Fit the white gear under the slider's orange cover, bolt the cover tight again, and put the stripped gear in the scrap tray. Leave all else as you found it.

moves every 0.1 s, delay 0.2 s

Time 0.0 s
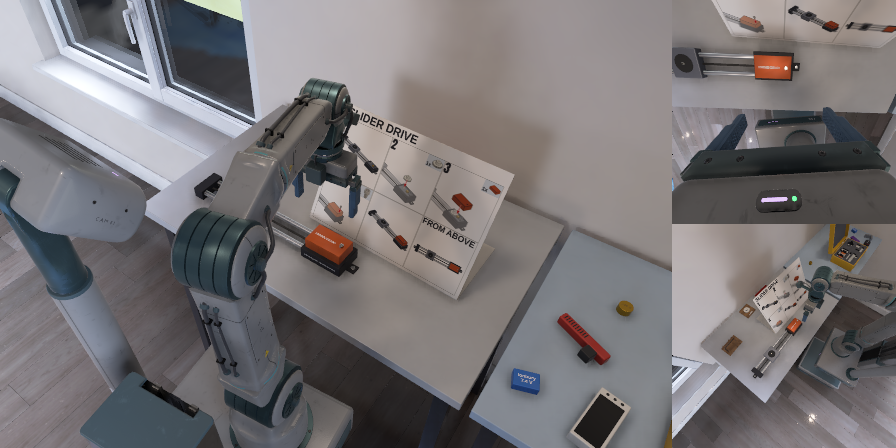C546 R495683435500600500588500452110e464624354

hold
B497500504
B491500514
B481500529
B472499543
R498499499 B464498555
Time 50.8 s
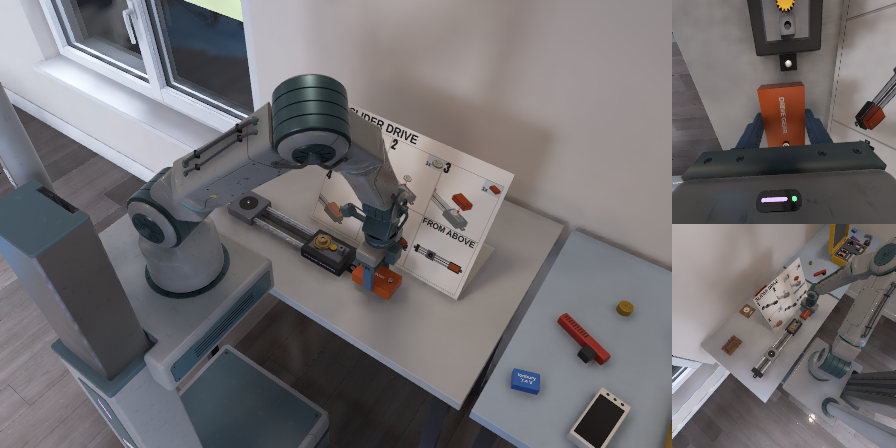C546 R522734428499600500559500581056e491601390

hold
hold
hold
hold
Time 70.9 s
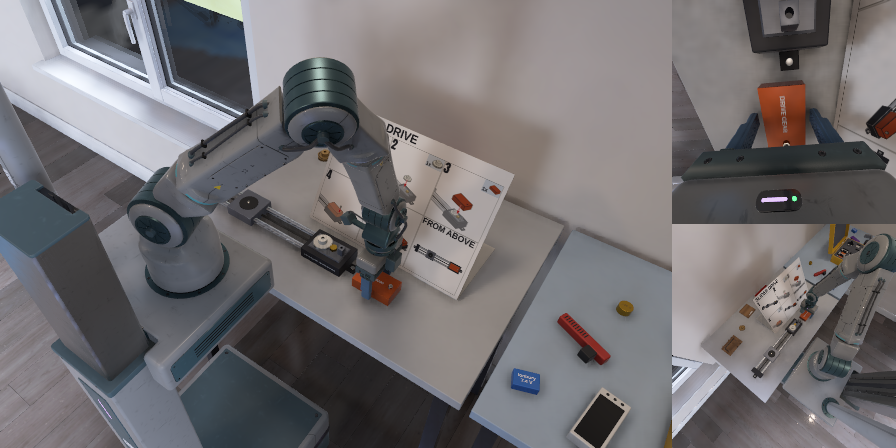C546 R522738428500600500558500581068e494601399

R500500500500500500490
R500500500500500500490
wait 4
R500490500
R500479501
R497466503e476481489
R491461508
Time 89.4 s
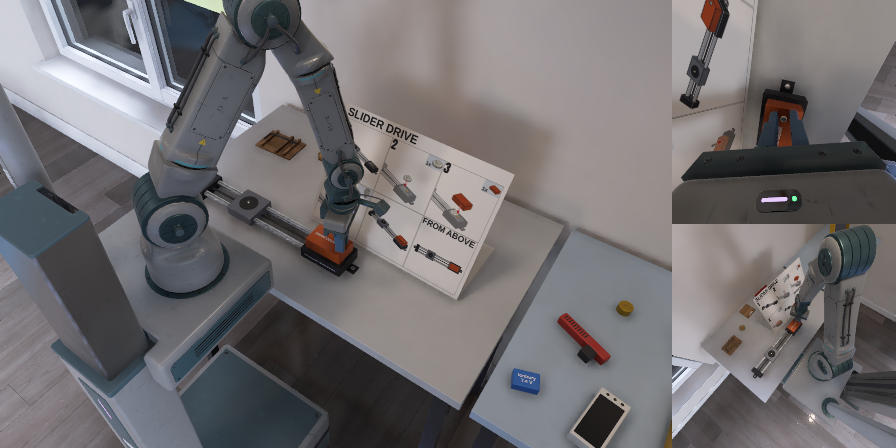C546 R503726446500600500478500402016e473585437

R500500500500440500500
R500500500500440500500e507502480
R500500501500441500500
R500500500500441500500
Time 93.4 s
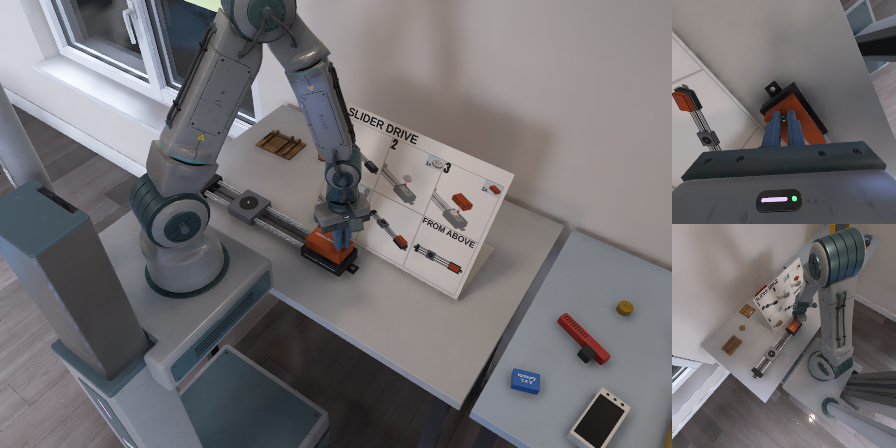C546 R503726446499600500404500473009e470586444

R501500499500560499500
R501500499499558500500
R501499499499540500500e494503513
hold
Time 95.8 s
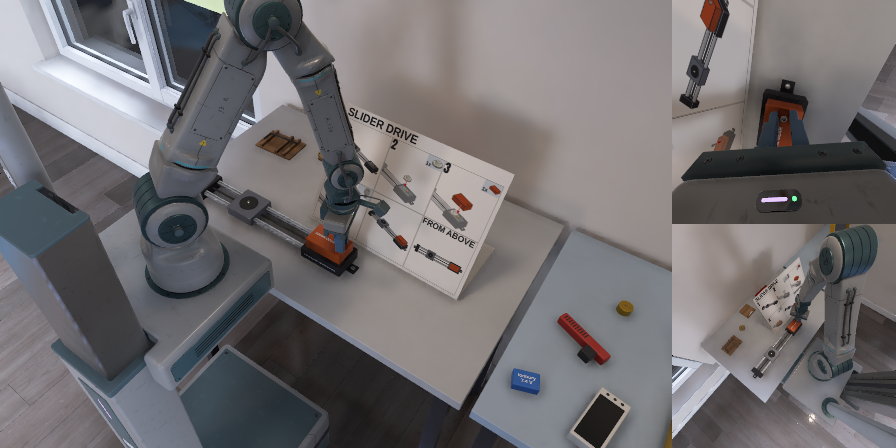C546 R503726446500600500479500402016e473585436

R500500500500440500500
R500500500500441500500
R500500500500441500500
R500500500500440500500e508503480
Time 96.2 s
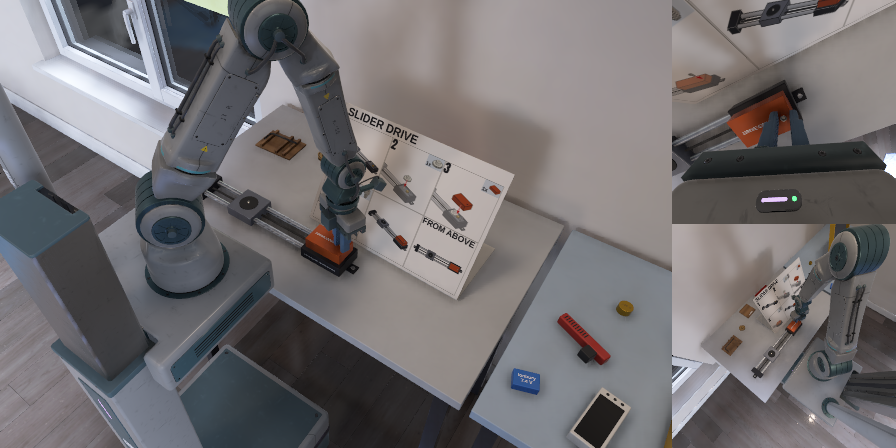C546 R503726446500600500563500423016e476585430

R500500500500440500500
R500500500500440500500
R499500500500440500500
R500500500500440500500
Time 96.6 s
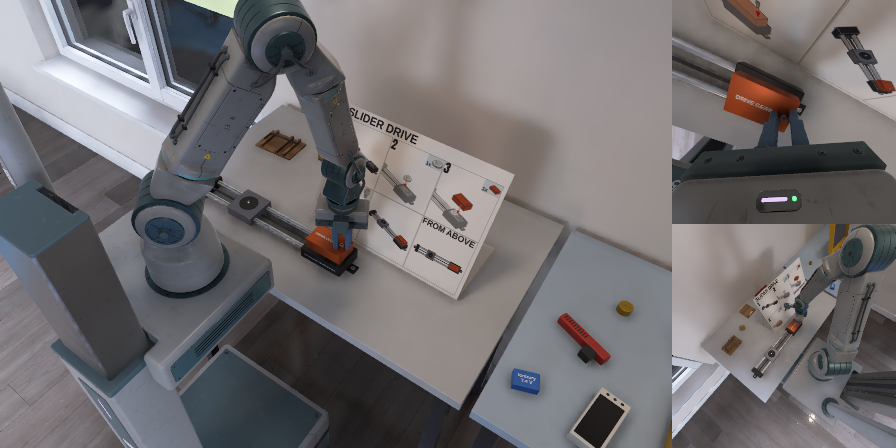C546 R503726446500600500600500501016e479586422

R500500500500440500500
R500500500501440500500
R500500500501440500500
R500500500500442500484
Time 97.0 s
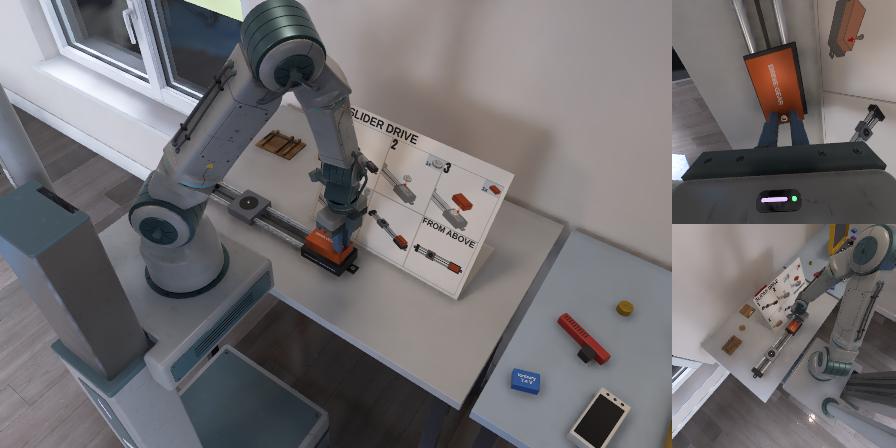C546 R503726446500600499562501579016e482589413

R500500500500461500500
R500500500500484500500
R500500500
R500500500500502500500
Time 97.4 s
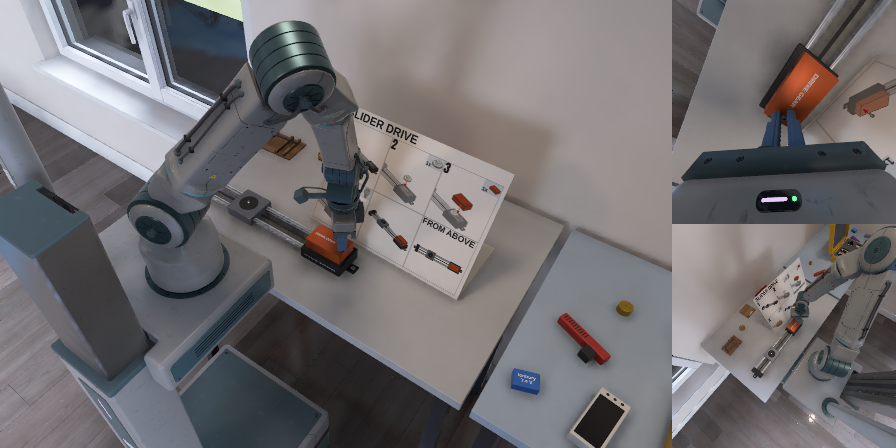C546 R503726446500600500489500599009e485592405

R500500500500521500500e498498505
R500500500500544500500
R500500500500557500500
R500500500500560500500
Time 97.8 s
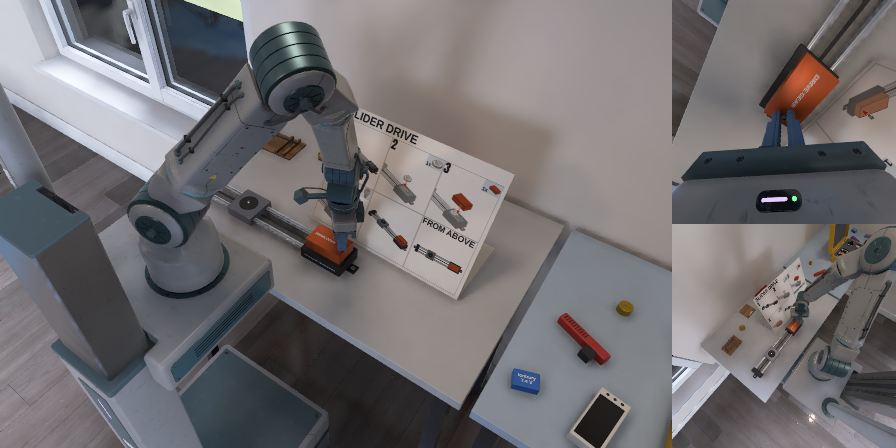C546 R503726446500600500490500600008e485591406

R500500500500560500500
R500500500499560500500
R500500500499560500500
R500500500500560500500
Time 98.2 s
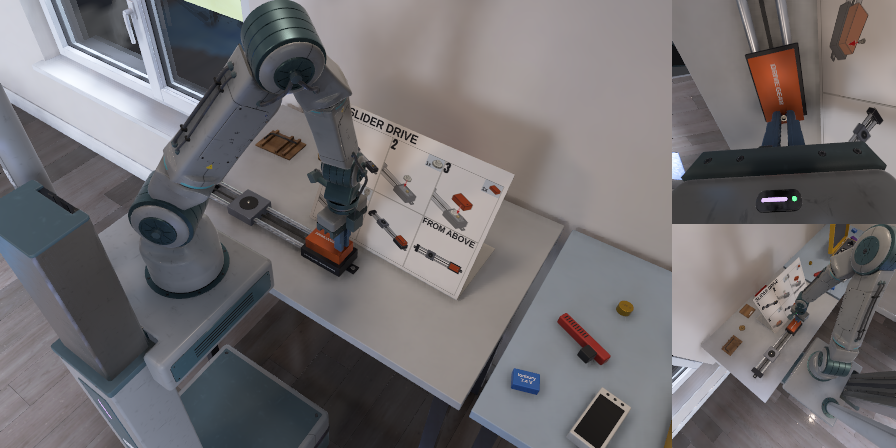C546 R503726446500600500567500574008e481588415

R500500500500560500500
R500500500500560500500
R500500500500560500500
R500500500500560501500
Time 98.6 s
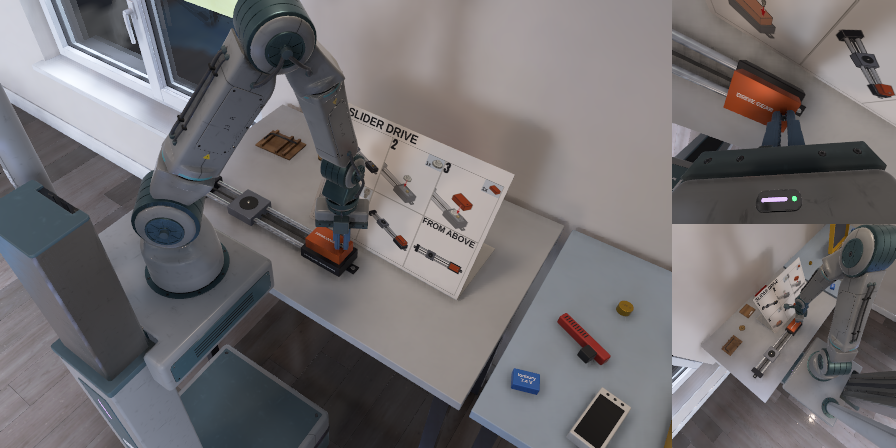C546 R503726446500600500598500483008e478586424

R500500500500560501500
R500500500500560500500
R501500499500560500500
R501500499500559500500
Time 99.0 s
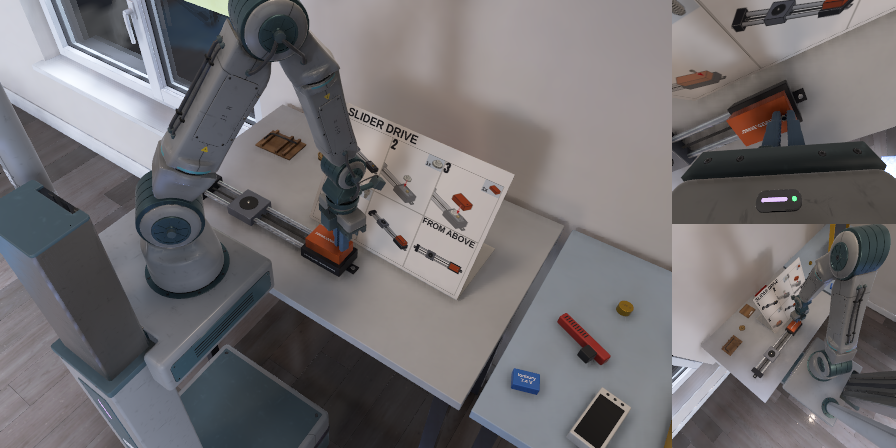C546 R503726446500600500548500412008e475585431

R501500499499559500500e495500514
R501500499499560500500
R501500499500560500500
R501500499500560499500
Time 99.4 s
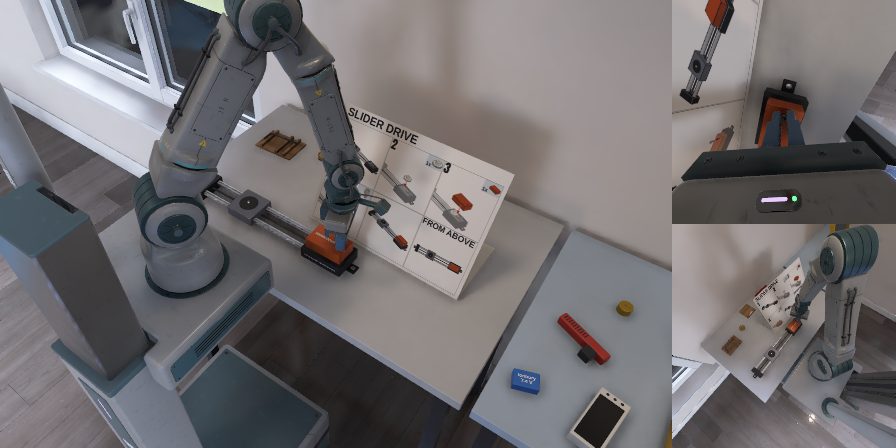C546 R503726446500600500472500404008e473585437

R501500499499560499500
R501500499499560500500
R501500499500560500500
R501500499500560499500
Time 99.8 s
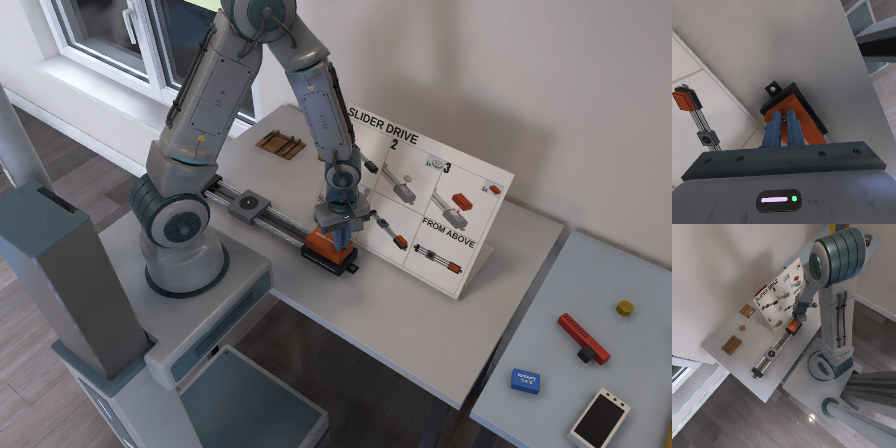C546 R503726446500600500404500473008e470586444

R501500499499560499500
R501500499499558500500
R501499499500540500500
R501499499500516499500
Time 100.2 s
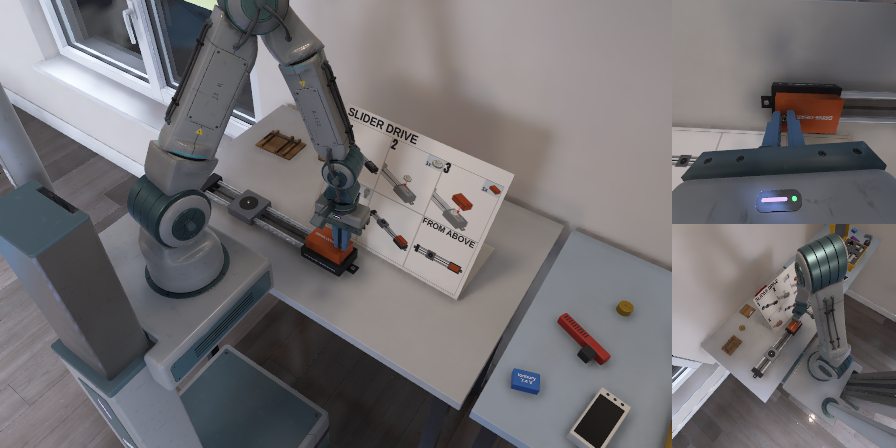C546 R503726446500600500413500549008e467588453

hold
hold
R501499499499499500510
R501499499499499500508
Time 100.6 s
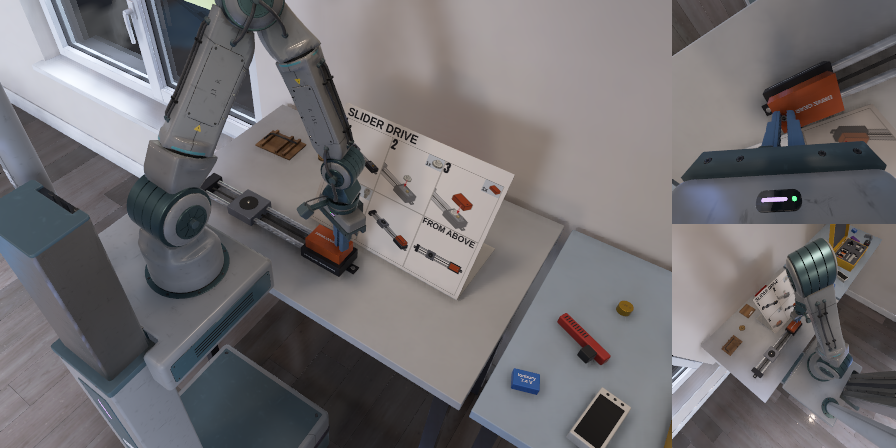C546 R503726446500600501445500583008e465589456

hold
hold
R499501500500491500500
R499501500500470500500
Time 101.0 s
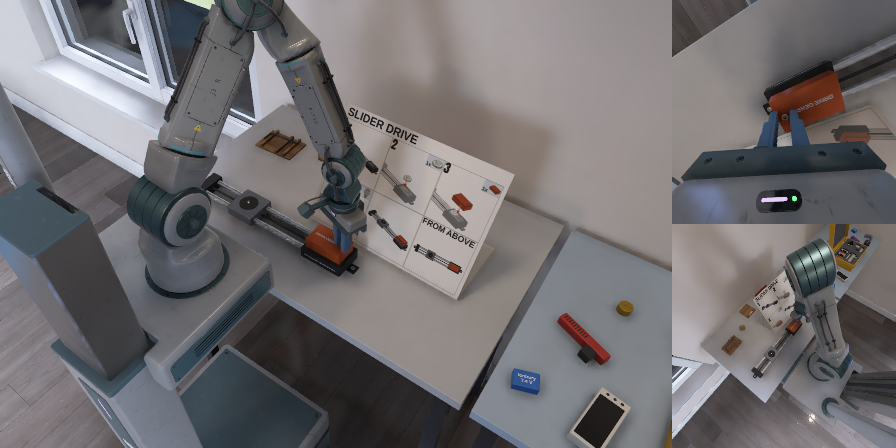C546 R503726446500600500444500583016e465589457

R500500500500452500500
R500499499500444500500
R500500500500443501500e509495478
R500500500500444501500
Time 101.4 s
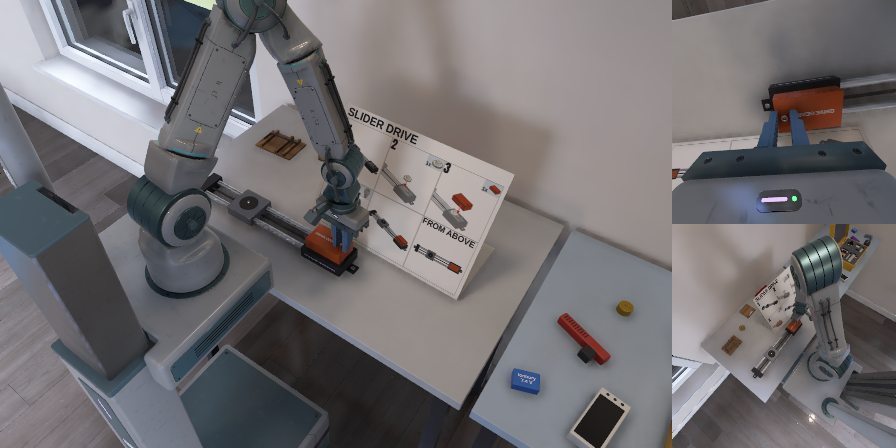C546 R503726446500600500417500555016e467588453

R501500500500444500500
R499500500500444500500
R499500500500444500500
R500500500500444501500
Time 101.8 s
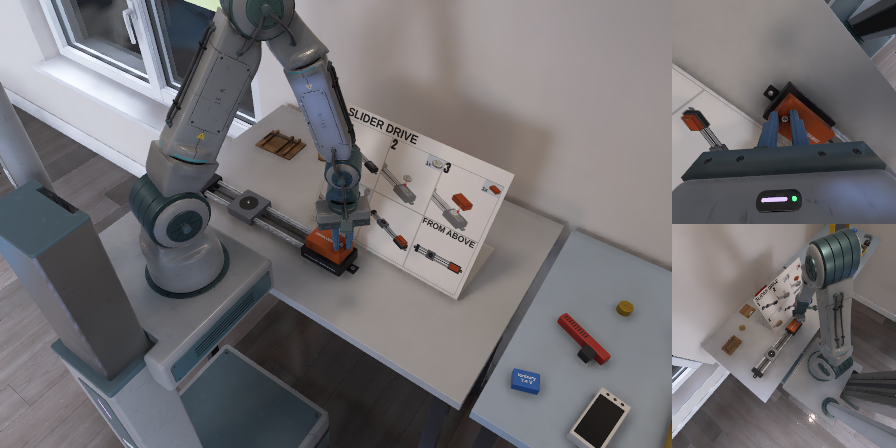C546 R503726446500600500403500474016e470586445

R500500500500444501500
R500500500500444500500
R500499500500444500500
R500499500500445500500
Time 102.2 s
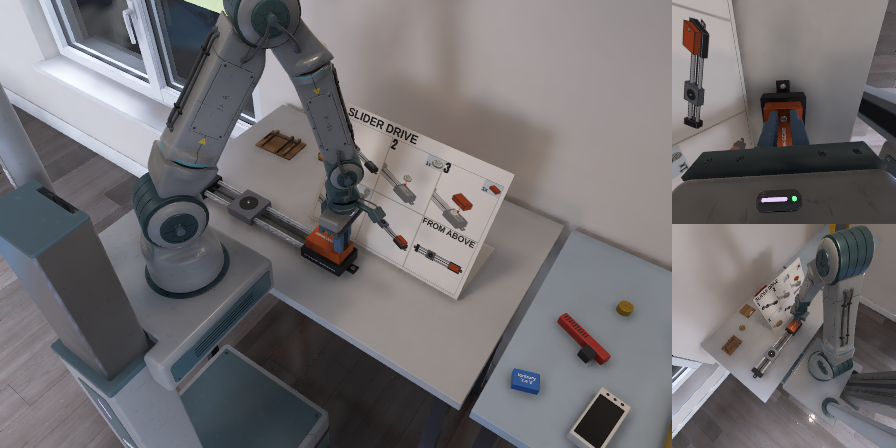C546 R503726446500600500455500411016e473586438

R500500500500445500500
R500500500500444500500
R500500500500444501500
R500500500500444501500
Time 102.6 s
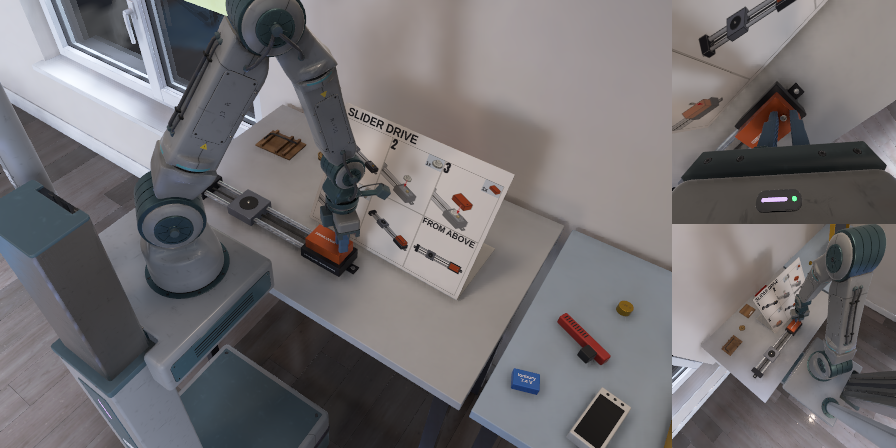C546 R503726446501600500535500406016e475585432

R500500500500453500484
R500500500500474500500
hold
hold
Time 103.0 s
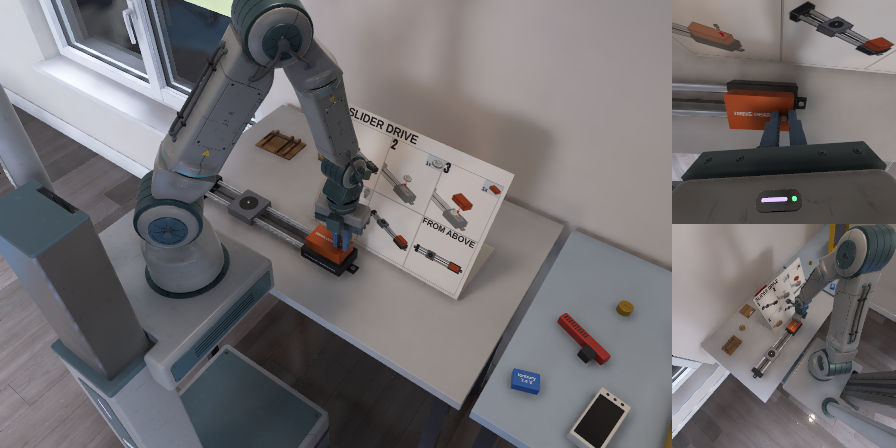C546 R503726446500600500588500453012e477586426

hold
hold
R500500500500523500500
R500500500500547500500
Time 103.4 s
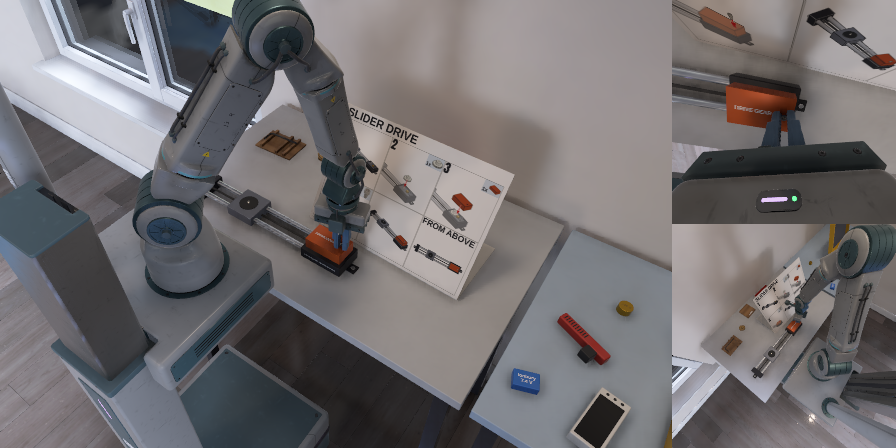C546 R503726446500600500594500466009e478586425

R500500500500556500500
R501500500500556500500
R501500500500556500500
R501500500499556500500
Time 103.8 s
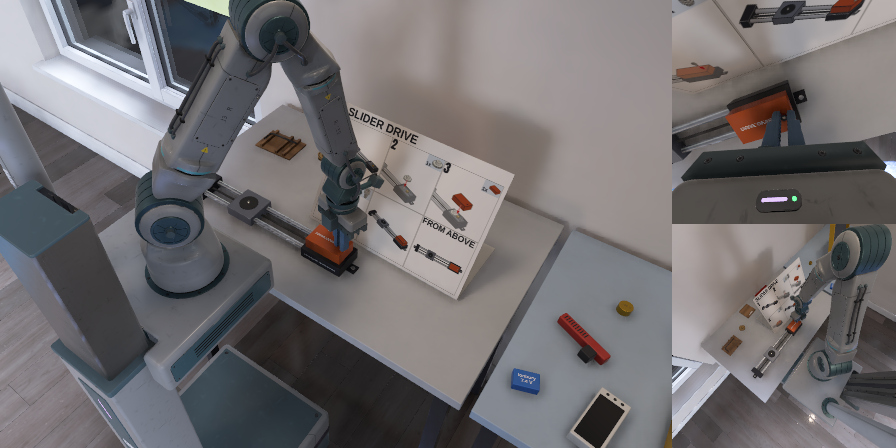C546 R503726446500600500563500422009e476586429

R501500499499556500500
R501500499500556499500
R501500499500556499500e495500513
R501500499499556500500
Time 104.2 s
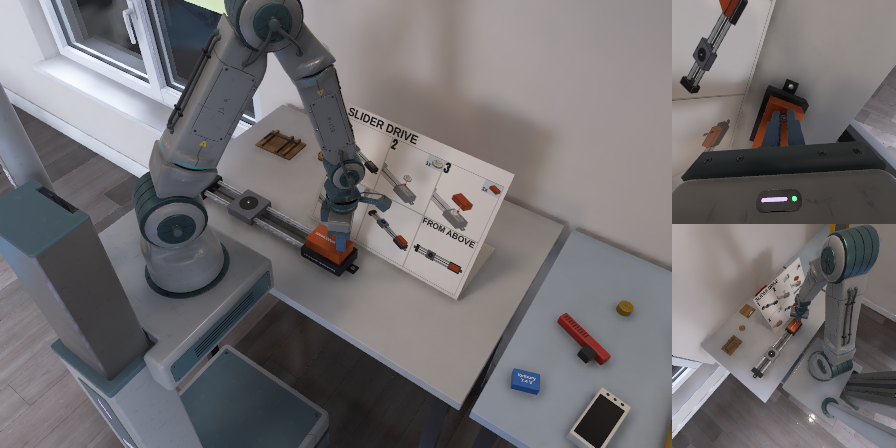C546 R503726446499600500484500401009e473585436

R501500499499556500500
R501500499500556499500
R501500499500556499500
R501500499500556500500
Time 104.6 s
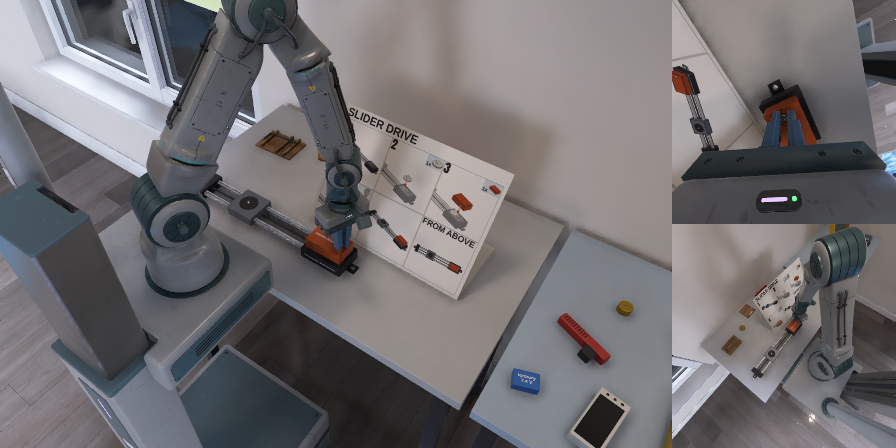C546 R503726446500600500411500455009e471586443

R501500499499556500500e493503516
R500500500500493500500
hold
hold
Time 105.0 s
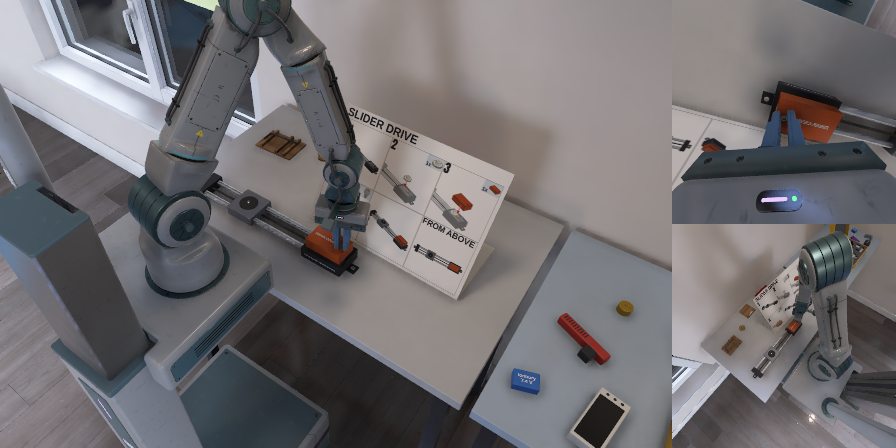C546 R503726446499600500404499526009e468587449

hold
hold
R500500500500499500513
hold
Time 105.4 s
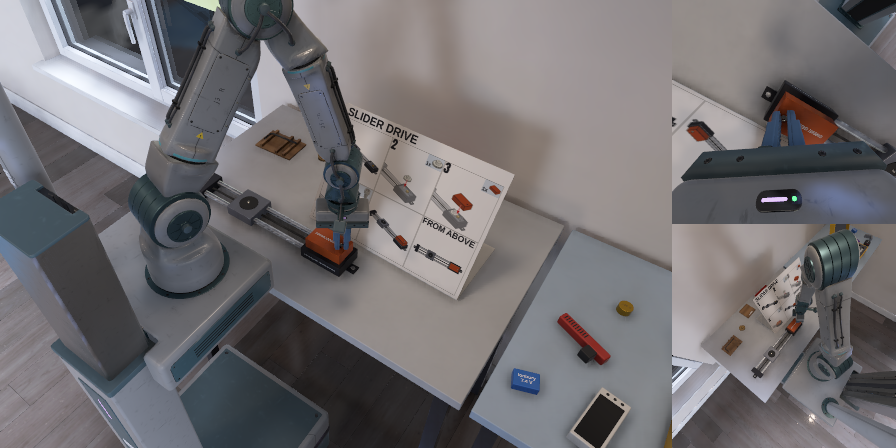C546 R503726446500600500400500500009e469586446

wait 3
R500500500
hold
hold
R499489502
R497478506500499500500
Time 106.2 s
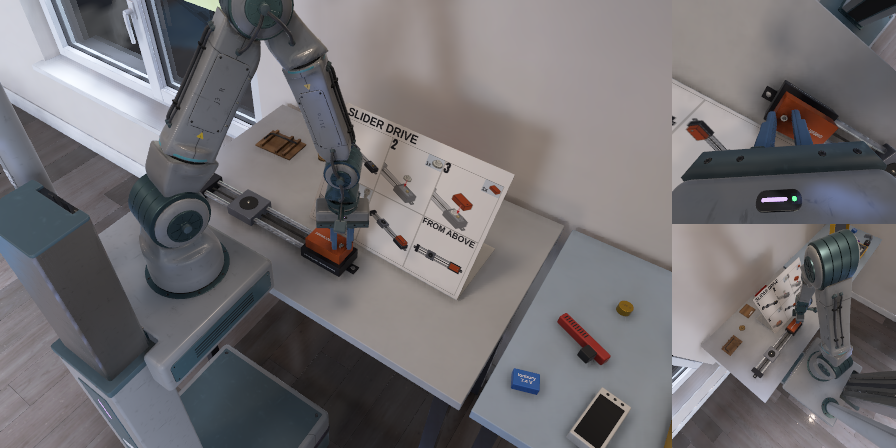C546 R503726446500600500400500499022e469586446

R488474520499495501500
R480476535498491503500
R474481548497488504500
R471485553497487505500
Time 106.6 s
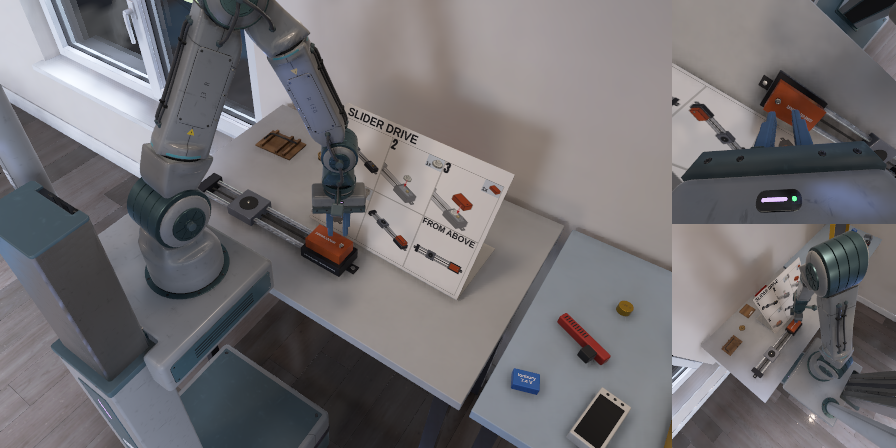C546 R499717452498600500400498494022e460582447

R469487554498487505500
R469488554498487505500
R469488554498486505500
R470488555498486505500
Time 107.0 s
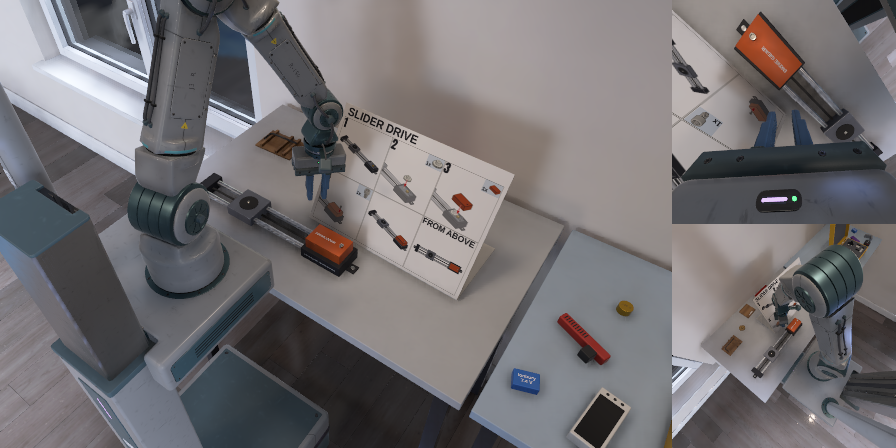C546 R487711474492600495403491475022e448581453

R472491556498487505500
R475495557497486505500
R481503559497486505500
R486509560498486505500
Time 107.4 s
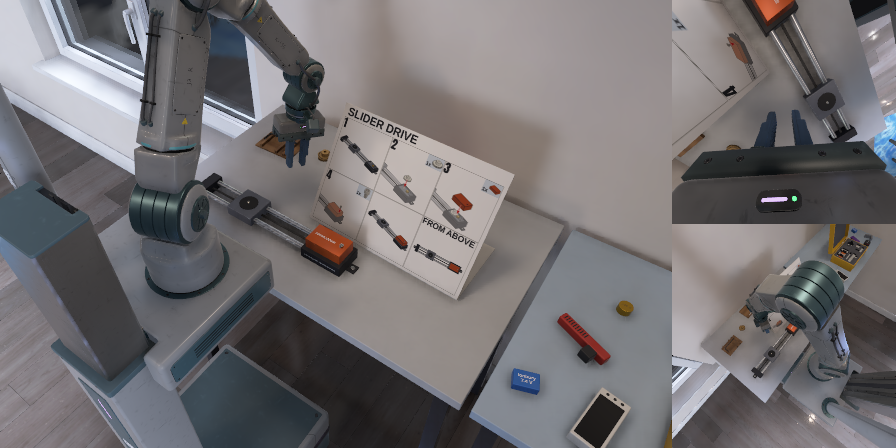C546 R474706497487599489411484457022e441583460

R490514560498487506500
R493516560498487505500
R494517559498487505500
R493517559498486505500
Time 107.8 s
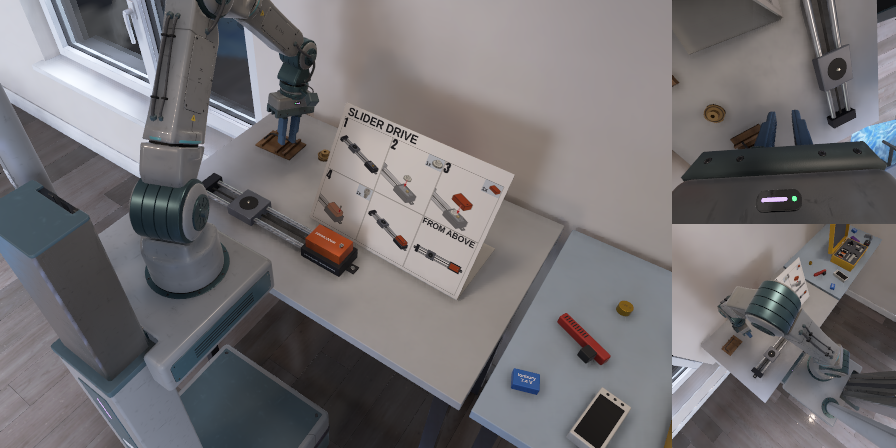C546 R469709520484597482422476442022e442594477

R494517559499486505500
R495517558499487505500
R496518550499489504500
R497520540499491503500
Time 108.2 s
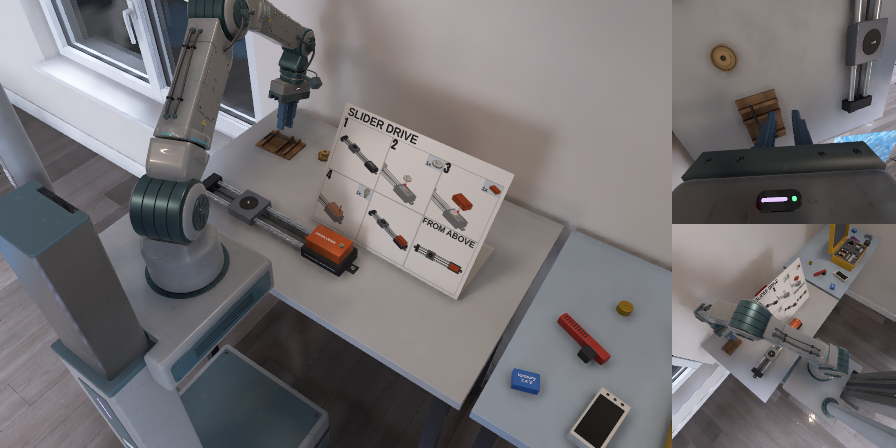C546 R465717549481595474439468427022e444614494

R498521524
R500520510500498501500
R501512502
hold
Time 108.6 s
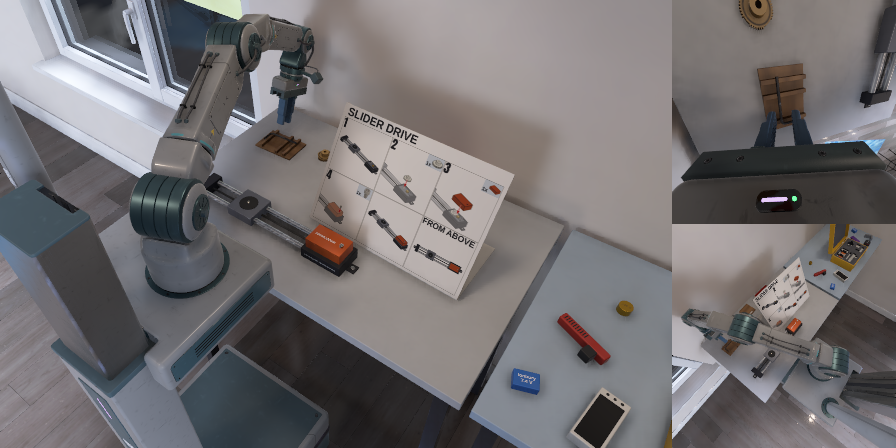C546 R463725563480593470449464422022e447636504

hold
hold
hold
R499507498498500501494
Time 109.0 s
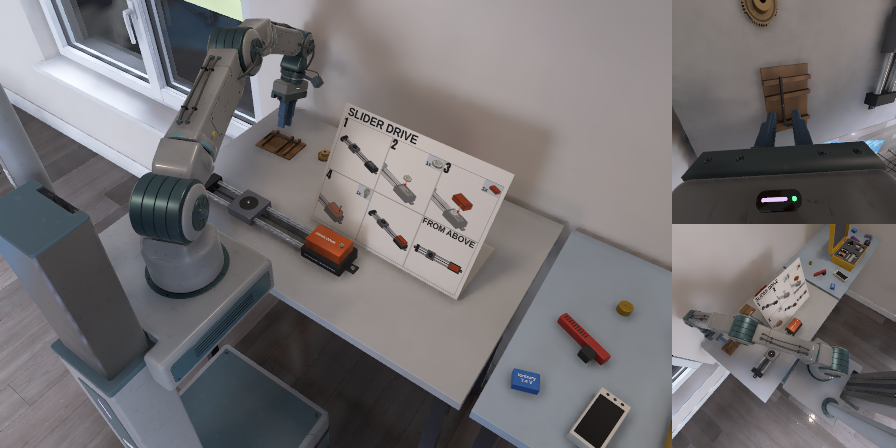C546 R464727563480593470449464422022e447639505

R497513497496500502491
R497516496495500503500
R497515496496500503500
R497512496497500503500
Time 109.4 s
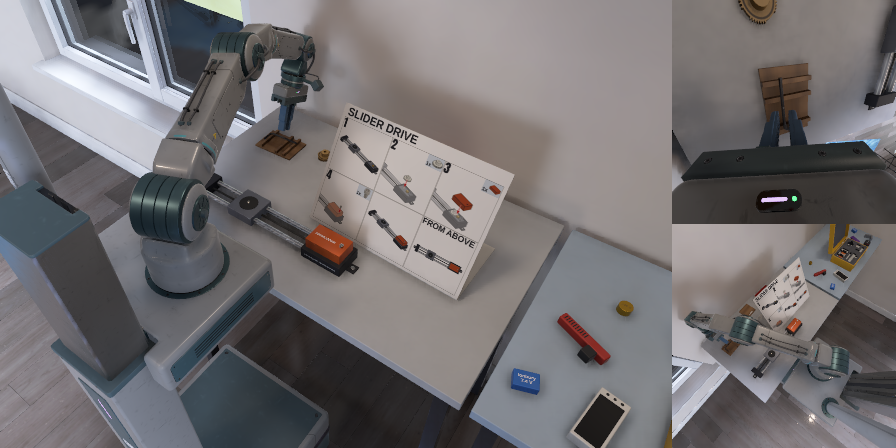C546 R463731563478592466450460423013e448642506

R497509497497500502500
R498507497
R498506497499500501500
R499504497499500501500
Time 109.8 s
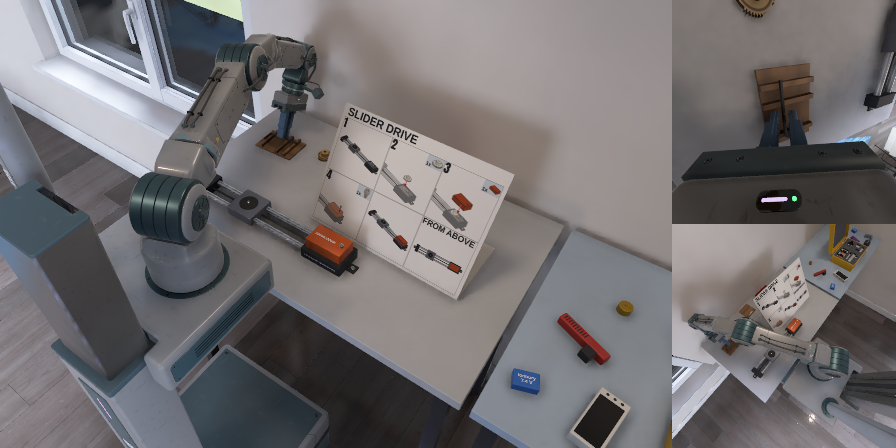C546 R462736561475589462451454426013e449649507

R500502499
hold
hold
R500501500500500500487
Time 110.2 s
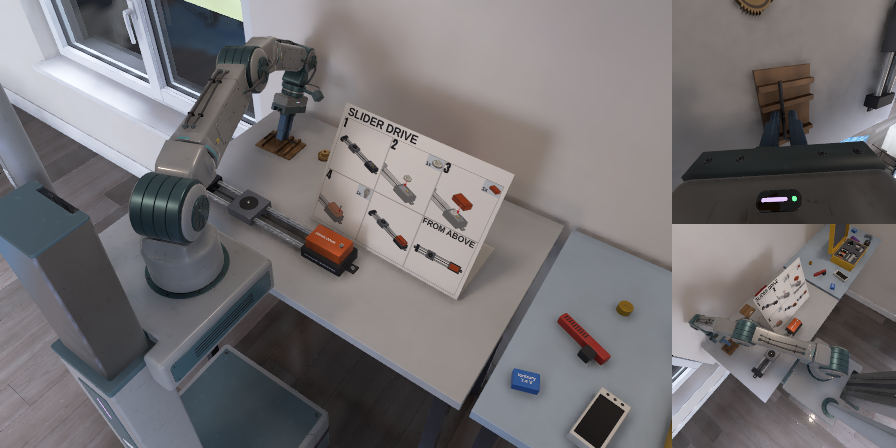C546 R461737560474588461452453426013e449650507

hold
hold
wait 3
R500489500
R500477498
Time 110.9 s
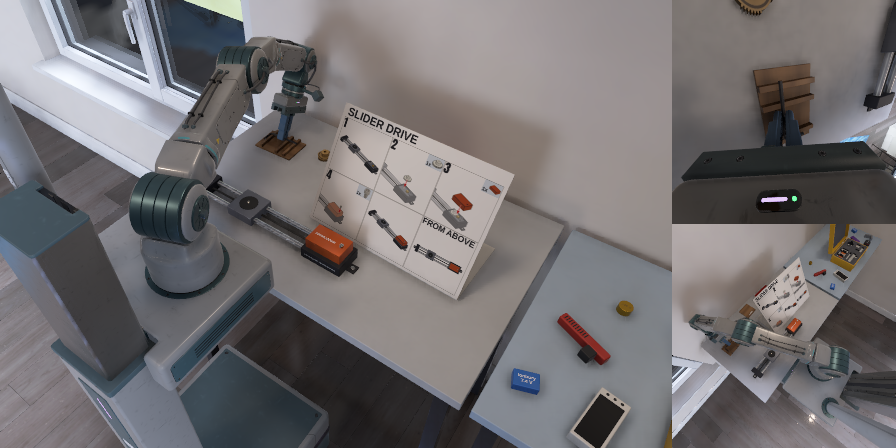C546 R461737560474588461452453426004e449651507

R500464488503497504500
R500458476506493510500
R500461460510488516500
R500470448514484520500
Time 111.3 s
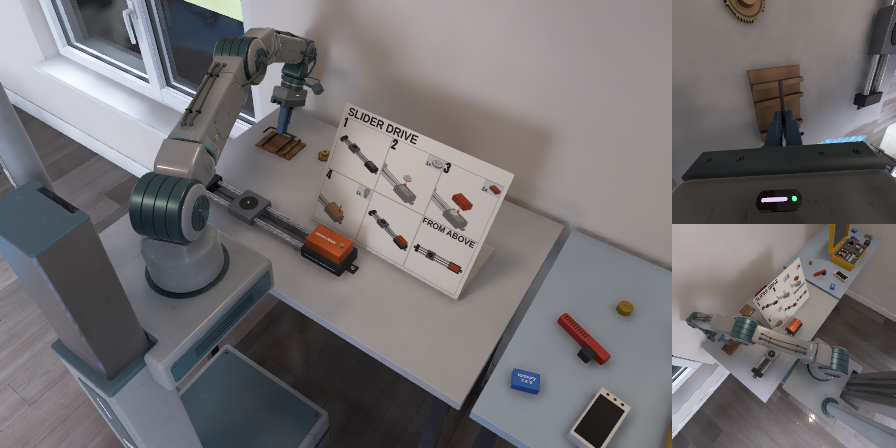C546 R461731560474588461452453426004e449641505

R500474442515483521500
R500473441516483521500
R499473441518483520500
R499474442521484518500
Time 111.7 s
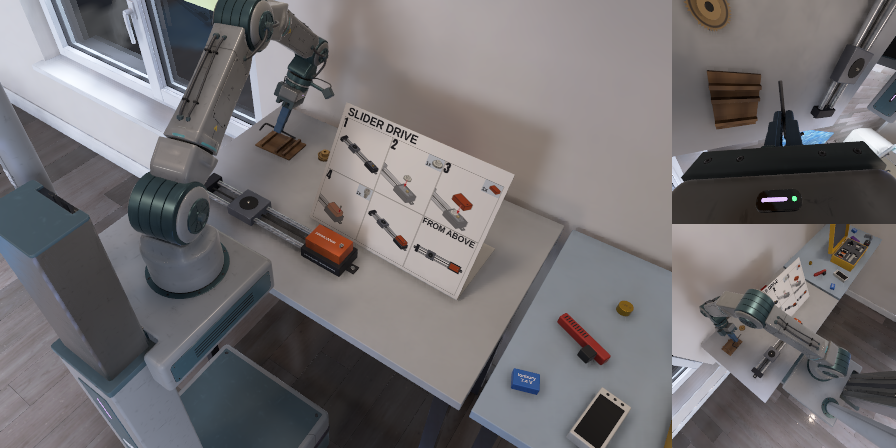C546 R461715538457586471483461410004e457614490

R500474442522485516500
R502475443524486515500
R509479444526486514500
R517486444527486512500
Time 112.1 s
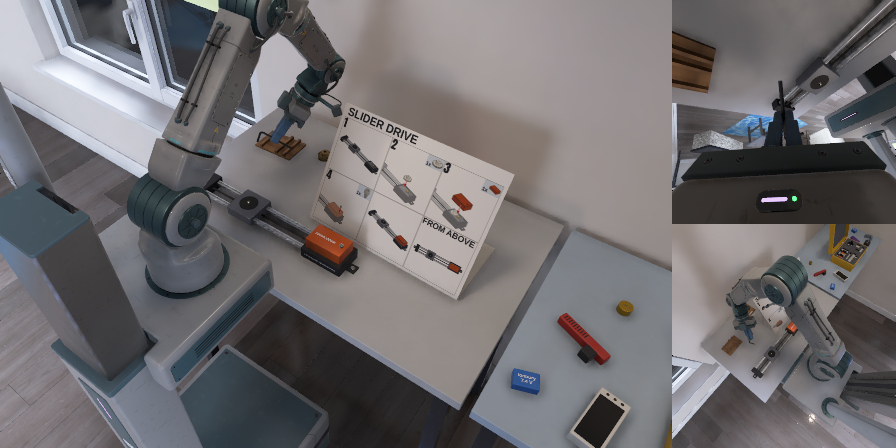C546 R461704513441579483513488402004e465597468

R529496449529487507500
R538505454530489504500
R544510458530491502500
R545512459530491501500
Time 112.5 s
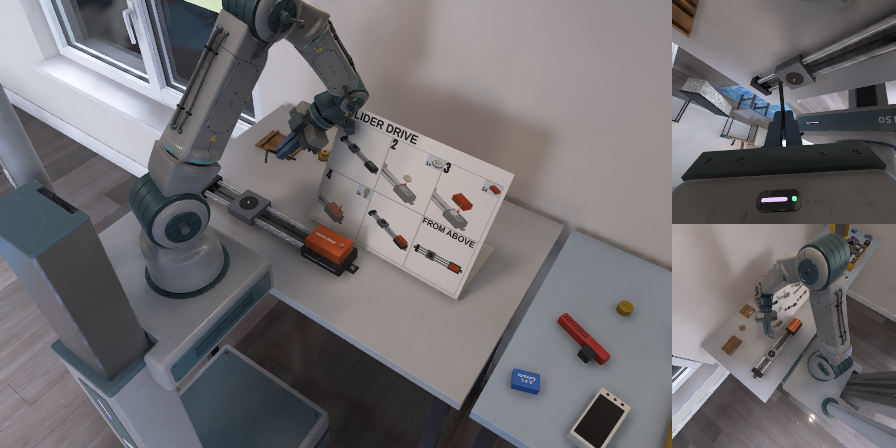C546 R468698490430572501531531410004e472589448

R545511459530491500500
R544511459530492500500
R543511460529492500500
R540511463526492500500
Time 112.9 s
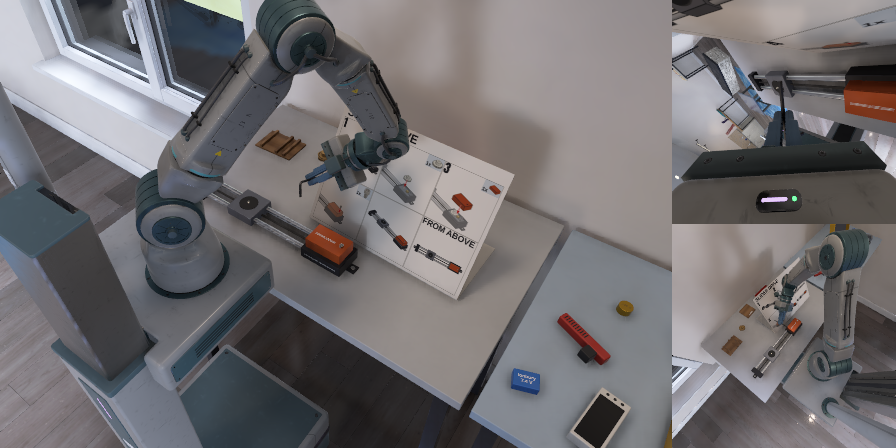C546 R487702473427565522540567437004e486594432

R530513472520494500500
R519516482514496500500
R509518491507498500500
R503517497
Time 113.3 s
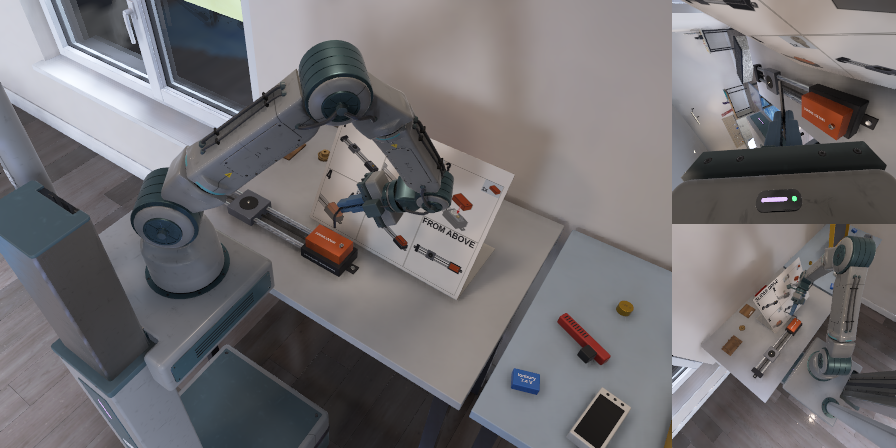C546 R504707458423553537544585471004e500606417

R501511500
R500504500500500500500
hold
hold
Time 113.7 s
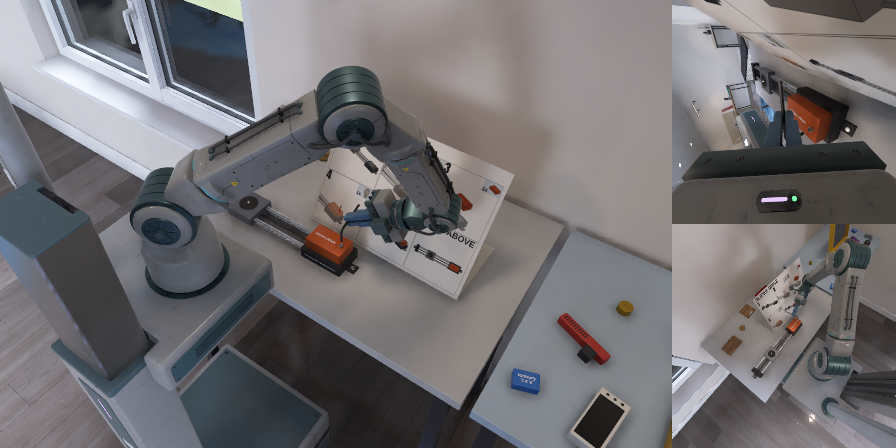C546 R506714455422550538545587477004e505613414

hold
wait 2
R500503500501500501500
R500506500502501502500
R501506500502501502500
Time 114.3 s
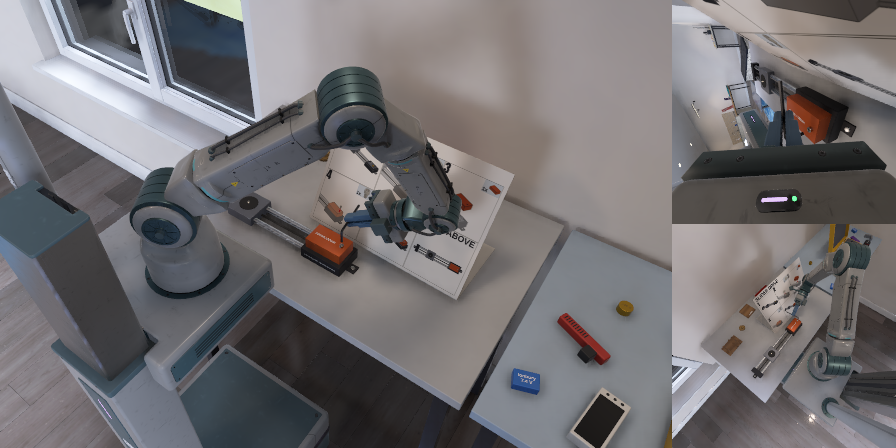C546 R506714455422550539545587478004e505613414

R501504500
R500503500
R499503500
R500503500
